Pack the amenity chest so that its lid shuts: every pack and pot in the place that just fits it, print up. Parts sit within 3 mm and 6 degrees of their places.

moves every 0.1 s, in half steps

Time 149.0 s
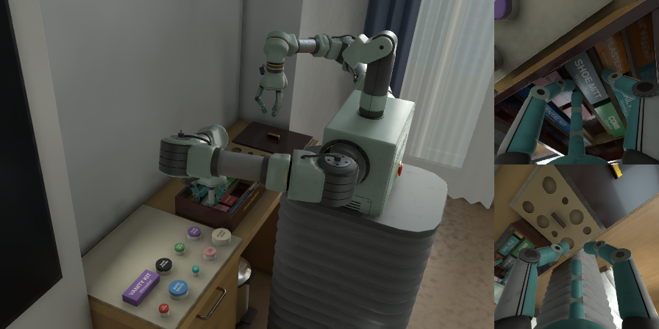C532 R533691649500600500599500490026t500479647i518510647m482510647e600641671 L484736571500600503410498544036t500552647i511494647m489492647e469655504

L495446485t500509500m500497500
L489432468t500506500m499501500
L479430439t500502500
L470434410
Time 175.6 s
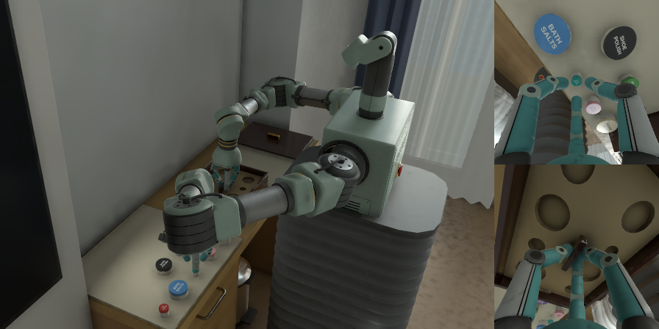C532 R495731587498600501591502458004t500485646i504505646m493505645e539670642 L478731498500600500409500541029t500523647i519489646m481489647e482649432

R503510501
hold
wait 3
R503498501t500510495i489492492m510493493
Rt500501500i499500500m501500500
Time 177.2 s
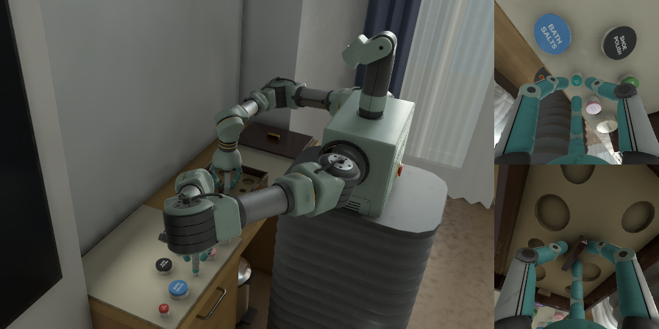C532 R495733587498600501591502458032t500476647i521512646m480512646e539671642 L478731498500600500409500541029t500523647i519489646m481489647e482649432

R503480501
R507466510
R514454524500496500500
R524452550500488500500
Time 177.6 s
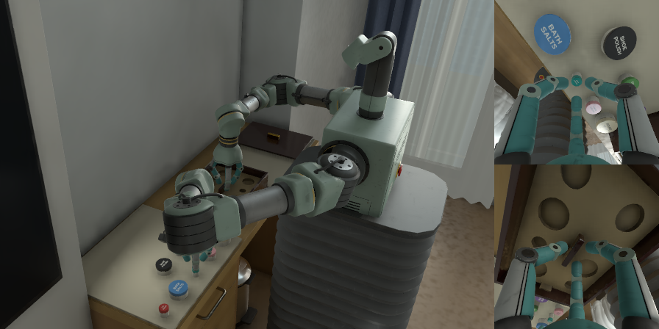C532 R496728589498600501591502459032t500476647i521512646m480512647e540669643 L477732498500600500409500541029t500523647i519489646m481489647e482649432

R537458580500476500500
R549468605500462500500
R557478623501452497500
R562486632501446497500
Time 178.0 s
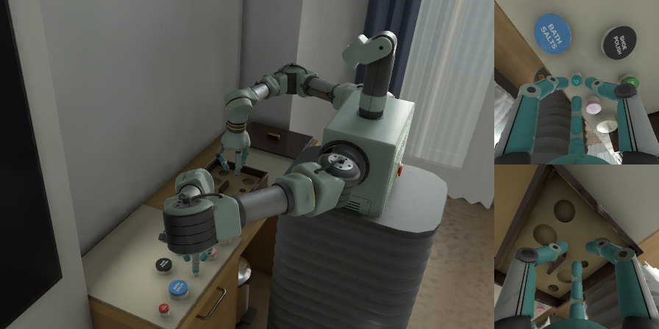C532 R503723605498600501597502477032t500476647i521512646m480512647e550662654 L478731499500600500409500541029t500523647i519489646m481489647e482649432

R563490634501444497500
R564494636499444498500
R564496636499442498500
R564500636500442500500
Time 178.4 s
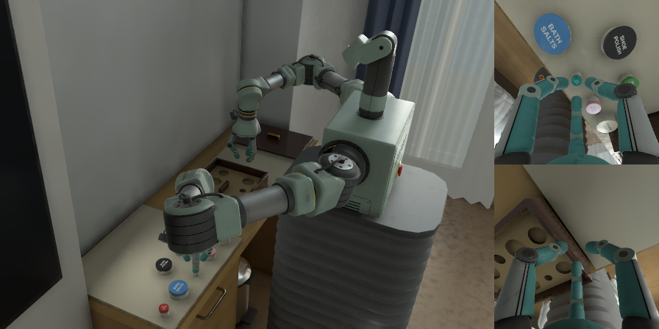C532 R512723626499600501600501507032t500476647i521512646m480512647e568658664 L478731499500600500409500541029t500523647i519489646m481489647e482649432

R562502637502442499500
R564504636502442499500
R562504637501442497500
R562504637499442498500
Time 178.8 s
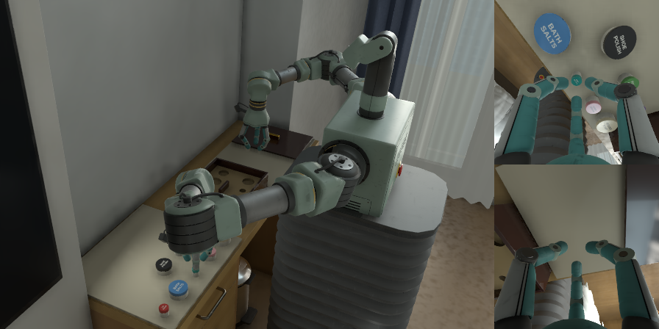C532 R521724647499600501593500537032t500476647i521512646m480512647e585655670 L478731499500600500409500541029t500523647i519489646m481489647e482649432

R562506637499440498500
R564506636500440500500
R563508634500438500500
R563510634502436499500
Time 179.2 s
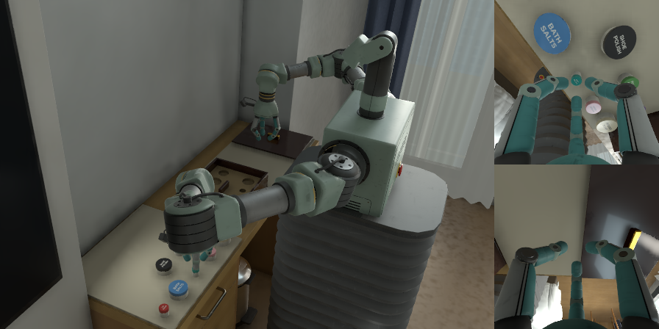C532 R531725668500600500577500564032t500476647i521512646m480512647e599653672 L478731499500600500409500541029t500523647i519489646m481489647e482649432

R559510631502436499500
R557512623502438499500
R550512607500444500500
R542514586500454500500
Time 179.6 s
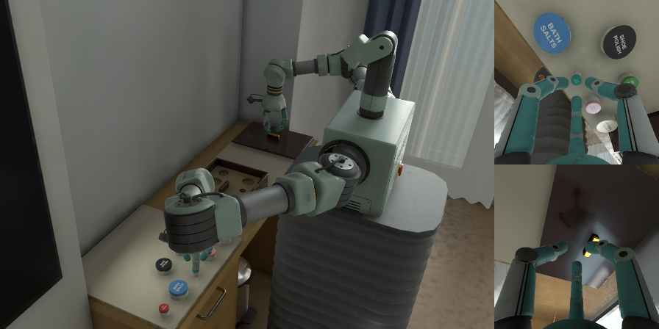C532 R539727686500600500553500585032t500476647i521512646m480512647e606653672 L478731499500600500409500541029t500523647i519489646m481489647e482649432

R530516563500470500500
R521514539502482499500
R511510519
hold
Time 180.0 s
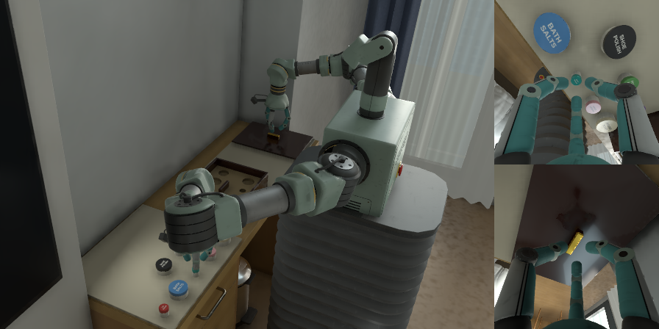C532 R542730693500600500543500590032t500476647i521512646m480512647e608654672 L478731499500600500409500541029t500523647i519489646m481489647e482649432

hold
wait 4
R498496496
R497496495
hold
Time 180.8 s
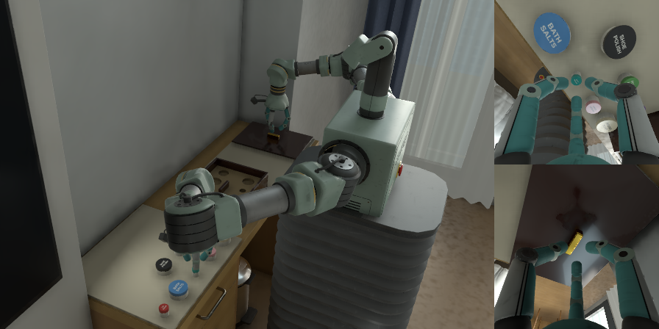C532 R542730693500600500543500590032t500476647i521512646m480512647e607654672 L478731499500600500409500541029t500523647i519489646m481489647e482649432

hold
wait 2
L501510497
L501522497501498497500
L501532497
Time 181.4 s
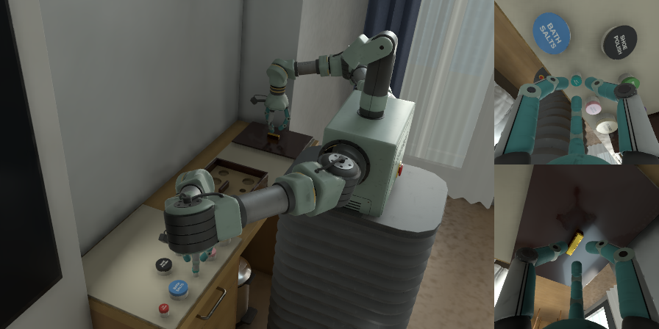C532 R542730693500600500543500590032t500476647i521512646m480512647e607654672 L478733499500600500409500541029t500523647i519489646m481489647e482650433

L501532497
L502526499
L502518499
hold
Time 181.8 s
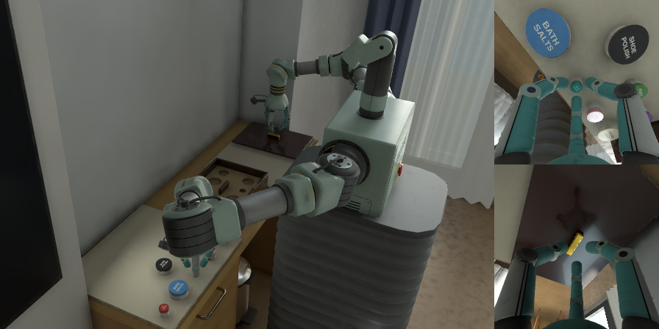C532 R541730693500600500543500590032t500476647i521512646m480512647e607654672 L478737499501600500408501540029t500523647i519489646m481489647e481653433

hold
hold
hold
Lt500495500i497502500m504502500
Li496502500m504503500
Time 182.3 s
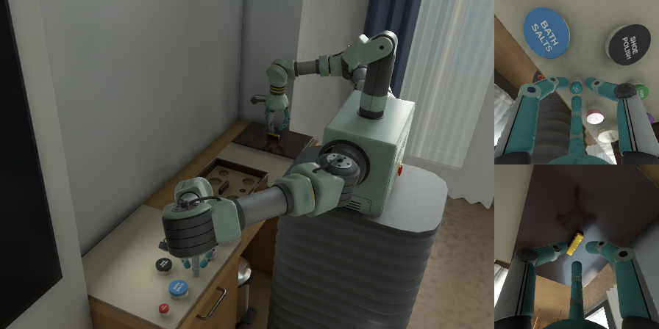C532 R542730693500600500543500590032t500476647i521512646m480512647e607654672 L478738499501600500408501540028t500522647i519489647m481489647e481653433

Lt500495500i496502500m504503500
Lt500495500i496503500m504503500
Lt500498500i498501500m502501500
Lt500496499i495503498m505503498
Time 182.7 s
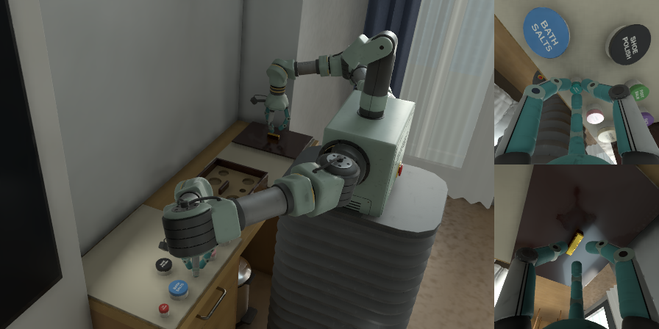C532 R542730693500600500543500590032t500476647i521512646m480512647e607654672 L478738499501600500408501540018t500516647i515491647m485492647e481653433

Lt500493496i491505495m509505495
Lt500491495i488507493m512507493
hold
L503490496
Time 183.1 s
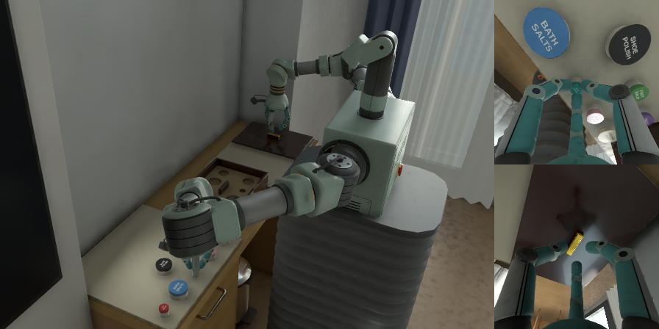C532 R542730693500600500543500590032t500476647i521512646m480512647e607654672 L478738499501600500408501540015t500515646i514492646m487493646e481653433

L503480496
L501464497
L502452499
L500446500
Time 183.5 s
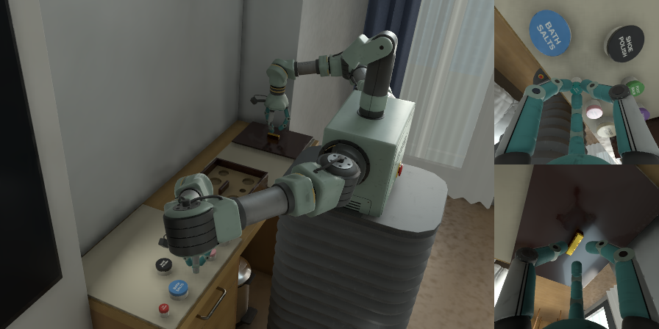C532 R542730693500600500543500590032t500476647i521512646m480512647e607654672 L478734499501600500408501540015t500515646i514492646m487493646e482651432

L502450499
L502462499
hold
hold
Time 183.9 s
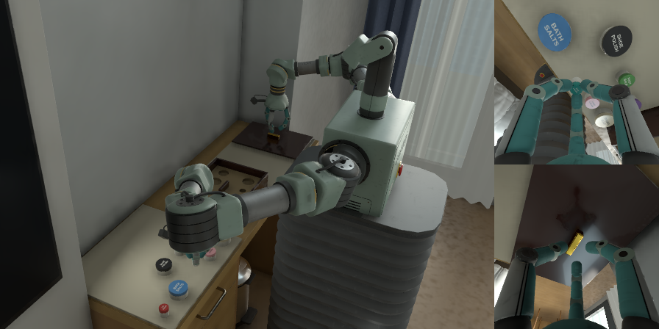C532 R542730693500600500543500590032t500476647i521512646m480512647e607654672 L478728499501600500408501540015t500515646i514492646m487493646e483648432

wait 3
L501498497
hold
L500498496
hold
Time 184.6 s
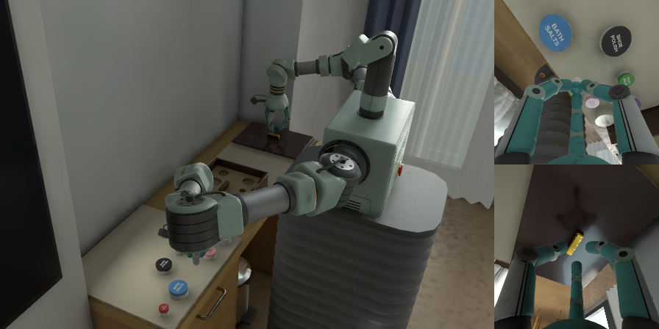C532 R542730693500600500543500590032t500476647i521512646m480512647e607654672 L478727499501600500408501540015t500515646i514492646m487493646e483648431

hold
hold
hold
L506484513e490482516
L513470531
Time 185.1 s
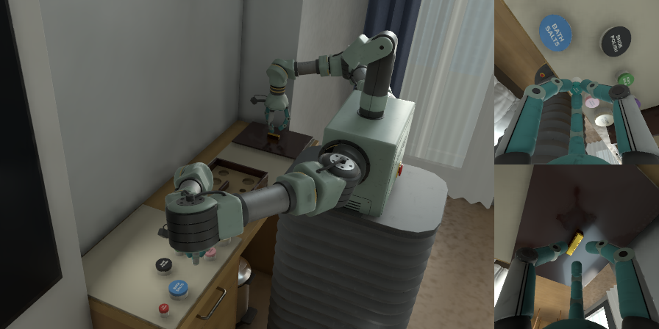C532 R542730693500600500543500590032t500476647i521512646m480512647e607654672 L478727499501600500408501540015t500515646i514492646m487493646e483648431

L522458560
L532456584
L541462607
L546470622
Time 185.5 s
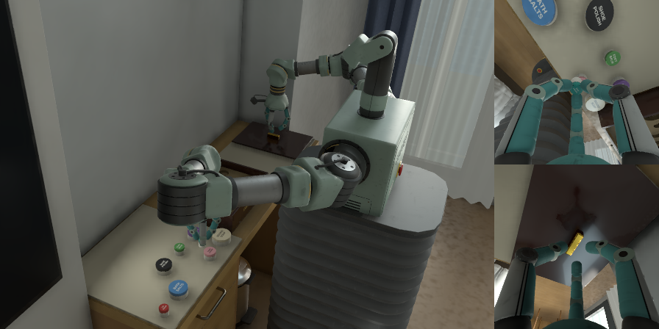C532 R542730693500600500543500590032t500476647i521512646m480512647e607654672 L482721512501600500408501540015t500515646i514492646m487493646e477641443

L550478631
L553484637
L553488637
L552490639
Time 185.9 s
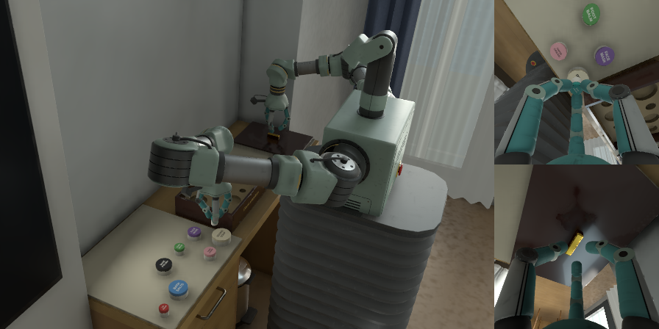C532 R542730693500600500543500590032t500476647i521512646m480512647e607654672 L490718533501600499408501540015t500515646i514492646m487493646e470636467

L551494638
L552496639
L553500637
L553502637
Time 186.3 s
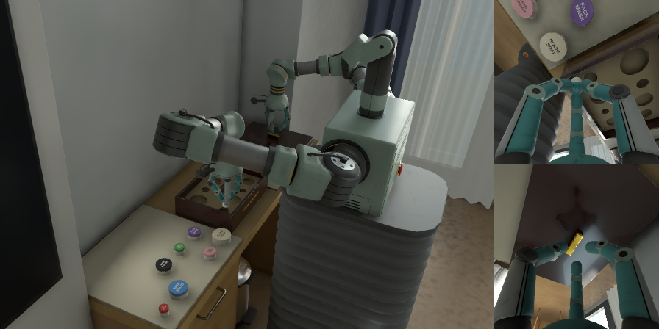C532 R542730693500600500543500590032t500476647i521512646m480512647e607654672 L497718555501600499408501540015t500515646i514492646m487493646e469634492

L553506637
L552510635
L549514629
L545518620
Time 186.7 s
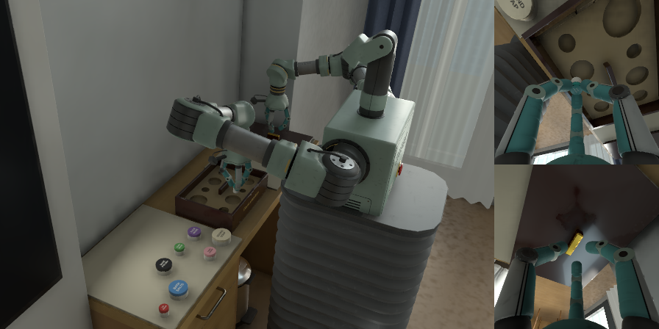C532 R542730693500600500543500590032t500476647i521512646m480512647e607654672 L505720576501600499408501540015t500515646i514492646m487493646e474636515

L536526598
L529530575
L520530546
L511526523
